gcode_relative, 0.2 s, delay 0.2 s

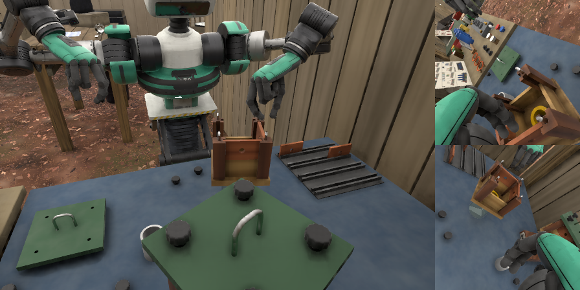R 406 -282 294, 13 -7 -99, 54 84 1, 44, tips 15 17 125, 23 76 126, 7 76 125, -10 40 66, -22 39 60. L 545 113 259, 23 -3 -97, 16 99 1, 14, tips 14 -32 125, 24 -60 126, 6 -62 125, -10 -42 57, -22 -41 51. Base. Camera 1057 -170 513, -82 26 -51, 30 95 0

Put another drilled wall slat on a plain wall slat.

T1 G91 G1 X0.0 Y0.0 Z0.0 A0.0 B0.0 C0.0 S43.8
T2 G91 G1 X-12.2 Y44.3 Z-0.1 A0.2 B0.4 C12.9 S24.4
T2 M100 (index) -1.0 0.4 0.0
T2 M100 (little) 0.4 0.6 3.7
